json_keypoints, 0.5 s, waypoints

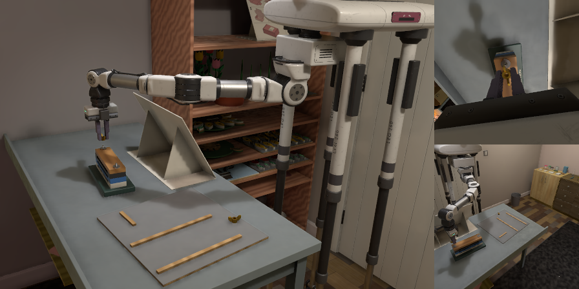R 814 -359 146, -1 0 -100, -100 -8 1, 17. Base. Camera 1135 1133 677, -45 -82 -35, -88 47 3
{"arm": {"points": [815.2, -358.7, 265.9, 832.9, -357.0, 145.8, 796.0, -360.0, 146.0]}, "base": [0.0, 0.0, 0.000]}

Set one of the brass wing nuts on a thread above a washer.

{"arm": {"points": [816.0, -362.4, 250.9, 830.9, -361.4, 130.9, 801.1, -363.8, 130.9]}, "base": [-0.1, 0.2, 0.000]}
